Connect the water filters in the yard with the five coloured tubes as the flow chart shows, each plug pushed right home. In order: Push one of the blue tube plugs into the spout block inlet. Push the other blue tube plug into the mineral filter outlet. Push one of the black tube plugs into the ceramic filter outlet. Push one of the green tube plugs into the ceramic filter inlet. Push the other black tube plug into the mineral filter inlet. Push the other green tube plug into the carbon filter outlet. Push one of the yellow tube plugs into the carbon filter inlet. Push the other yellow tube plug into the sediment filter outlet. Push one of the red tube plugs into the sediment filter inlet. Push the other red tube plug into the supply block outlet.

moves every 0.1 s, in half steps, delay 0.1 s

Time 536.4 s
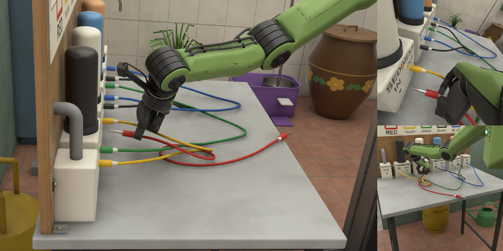C524 R482624505473596489511515598000t515537607i521553608m507545562r489543556e551571529

R494490495501482492500
hold
R500500500
hold
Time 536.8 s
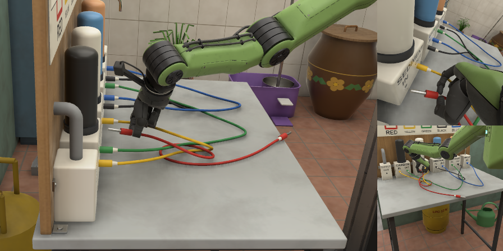C524 R481623504479597487502514599000t516537607i523552608m507545562r489543556e550569529

R500502500500502502500
R500510500498508504500
R500518502497514508500
R498522502495518510500
R500520502495516508500
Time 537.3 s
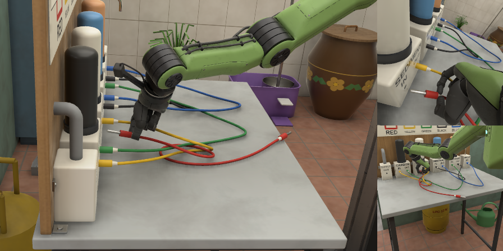C524 R481625505475596486507516599000t516537607i523552608m507545562r489543556e551570529

R500512500498508504500
Rt503512494i498491494
Rt503513493i498490493
Rt503515492i499488492
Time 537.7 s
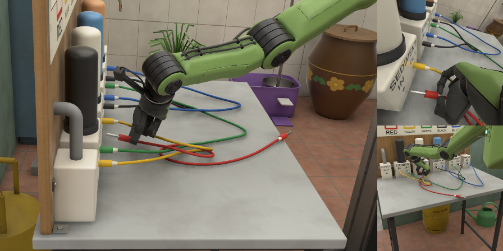C524 R480627505471595487513518598000t516537607i522553608m507545562r489543556e551570528

Rt504517490i502486490
Ri503485490
Ri502486490
R500494500500498498500t504516491i502487491
